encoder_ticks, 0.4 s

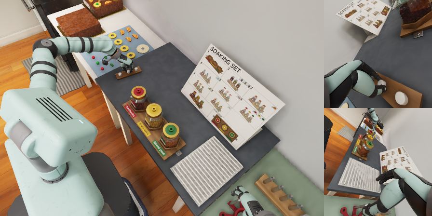R joints 83 109 -69 106 155 -74 -27, 442 -370 1053, 0 0 -100, 51 86 0, 67, tips 13 0 104, 20 79 106, 6 79 106. L joints 70 91 -85 79 153 -46 -48, 526 477 866, 0 -1 -100, -80 60 0, 3, tips 13 -28 104, 13 -52 105, 5 -37 59. Torso joints 207. Base. Camera 189 -282 1745, 33 42 -84, 81 -59 2
2995,3285,1265,3252,3808,1208,1740,67,13,0,104,20,79,106,6,79,106,2843,3089,1082,2943,3786,1530,1501,3,13,-28,104,13,-52,105,5,-37,59,207,0,0,2048

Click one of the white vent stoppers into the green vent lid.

2995,3285,1265,3252,3809,1208,1739,67,13,0,104,20,79,106,6,80,105,2896,3128,1086,2998,3739,1501,1591,0,17,-57,89,19,-23,90,5,-37,56,207,0,0,2048
